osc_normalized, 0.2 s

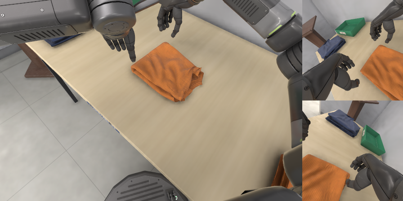R 637 -222 103, -7 6 -100, 87 49 -3, 41, tips 15 20 124, 21 75 126, 4 76 125, -13 74 122, -28 76 109. L 521 -59 128, 2 -17 -99, -99 -14 0, 44, tips 15 -18 124, 21 -76 125, 4 -78 125, -12 -76 122, -28 -78 109. Base. Head -14 49. Camera 155 -21 439, 50 -16 -85, -24 -97 4

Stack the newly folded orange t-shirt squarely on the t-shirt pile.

[0.038, 0.058, -0.135, -0.038, -0.007, 0.048, 0.31, 0.000, 0.023, -0.003, 0.000, -0.010, 0.000, 0.000, -0.009, 0.000, 0.000, 0.000, 0.000, 0.000, 0.000, 0.000, 0.041, 0.041, -0.061, 0.000, 0.000, 0.000, 0.26, 0.000, 0.017, 0.007, 0.000, 0.005, 0.003, 0.000, 0.016, 0.000, 0.000, 0.012, 0.000, 0.000, 0.006, 0.000, 0.000, 0.000, 0.000, 0.000, 0.000]
